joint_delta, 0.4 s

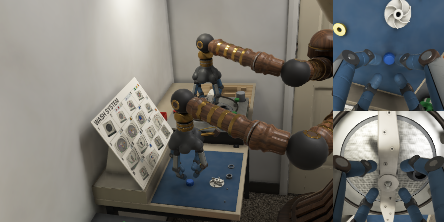R joints -69 104 77 100 74 100 17, 636 -47 988, 0 0 -100, -62 78 0, 67, tips 0 -43 179, 44 0 178, 0 44 178, -44 0 178. L joints 64 97 -80 96 98 -99 4, 679 432 922, 0 0 -100, -87 50 0, 41, tips 0 30 179, 31 0 179, 0 -30 179, -31 0 179. Torso joints 96. Camera 507 1494 1679, 19 -88 -43, -98 -17 -10

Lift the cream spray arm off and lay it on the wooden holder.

R500500500500500500500490t500506500i496500500m500496500r504500500 L500500500500500500500499t500500500i501500499m501499500r500500500
